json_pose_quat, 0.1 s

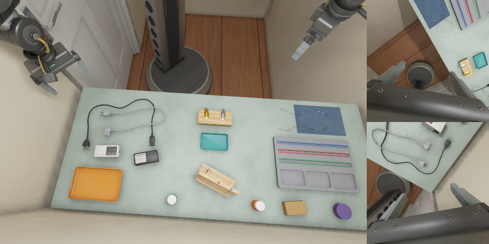R 195 -636 206, 0 0 -100, 0 -100 0, 110. L 633 -1 274, 0 0 -100, 0 -100 0, 110. Camera 692 -581 753, -25 23 -94, 66 75 1
{"right": {"position": [0.195, -0.636, 0.206], "rotation": [0.001, -1.000, 0.000, 0.000], "gripper": 0.110}, "left": {"position": [0.633, -0.001, 0.274], "rotation": [0.000, -1.000, 0.000, 0.000], "gripper": 0.110}}

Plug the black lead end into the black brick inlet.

{"right": {"position": [0.195, -0.636, 0.182]}, "left": {"position": [0.632, -0.001, 0.251]}}
